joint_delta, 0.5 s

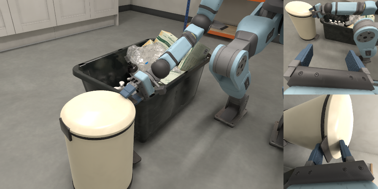R joints 4 14 -10 76 -29 -24 140, 636 -379 359, 86 -19 -47, 46 -10 88, 48. L joints 5 29 -37 107 84 -53 115, 424 71 505, 4 -91 -40, -100 -6 3, 94. Torso joints 29. Camera 1148 73 805, -68 -51 -53, -63 78 5

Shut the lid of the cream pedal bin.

R475500504530500492496499 L500500500500500500499500
